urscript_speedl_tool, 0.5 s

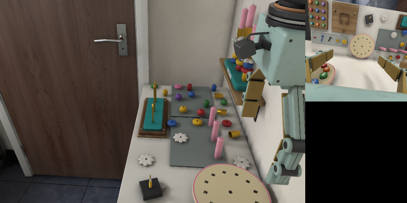R 211 335 359, -1 100 0, 8 0 100, 176. Base. Camera 599, 0 54 84, 100 1 0

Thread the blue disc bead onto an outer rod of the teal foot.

speedl(in_tool([0.000, 0.000, 0.000, 0.00, 0.00, 0.00]), a=5)
rq_move(0)
set_base([-0.209, 0.000, 0.000])
